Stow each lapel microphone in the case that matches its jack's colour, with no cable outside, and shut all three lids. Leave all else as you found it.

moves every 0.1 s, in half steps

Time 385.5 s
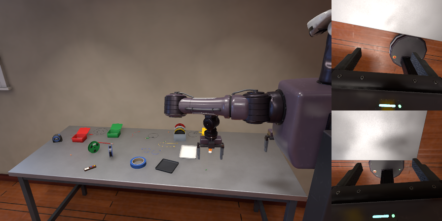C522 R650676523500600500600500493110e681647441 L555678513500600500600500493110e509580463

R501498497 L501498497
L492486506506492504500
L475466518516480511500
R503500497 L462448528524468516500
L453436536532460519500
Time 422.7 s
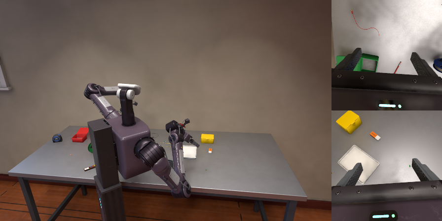C522 R539687575560571537552500415110e515717497 L413691676500600500502500400110e373604615

hold
hold
hold
hold
hold
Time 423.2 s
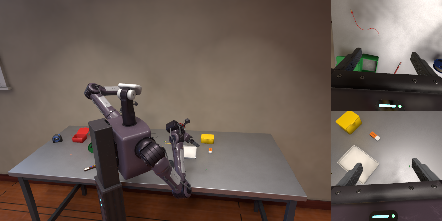C522 R539687575560571537552500415110e515716498 L414691676500600500502500400110e373604614

hold
hold
hold
L524508496500500500460
L553520496500498500460
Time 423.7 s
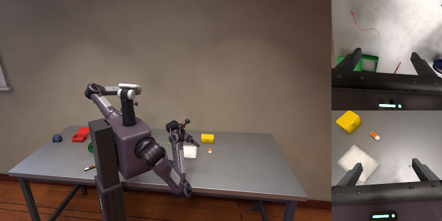C522 R539687575560571537552500415110e515716498 L416691676500600500502500400110e373605616

L586532497500498500460
L608538498e551510565
L618542496500498500500e567508567
L615542493502498499460e567522569
L592534495501498497460e555524556
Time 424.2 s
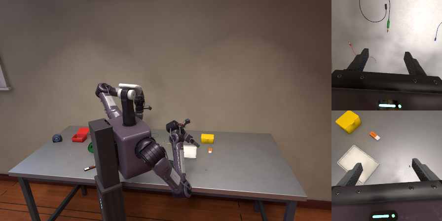C522 R539687575560571537552500415110e515717498 L444702676499600500504500400071e387609633

L564524496501498497460e543516538
L533510496501500497461e527510521
L510500498
L501496497
L498498496500500500500
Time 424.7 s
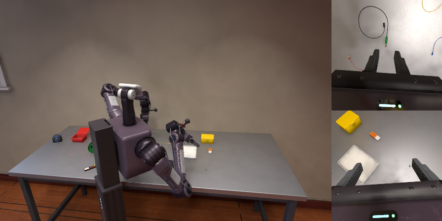C522 R539687575560571537552500415110e515716497 L453706676500600500504500400030e392611638

hold
hold
hold
hold
L501520497500500500488
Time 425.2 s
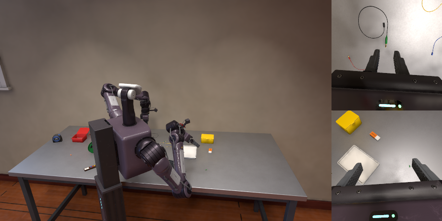C522 R539687575560571537552500415110e515716497 L453706676500600500504500400031e392611638

L501542497
L501560497
L500568500
L499570498502500499500
L498566496
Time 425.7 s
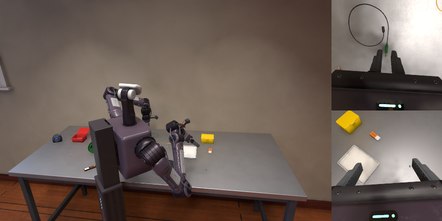C522 R539687575560571537552500415110e515716497 L453724676500600500504500400019e394619643

L498550496
L499530498
L501512497
hold
hold
L497498497500500500482
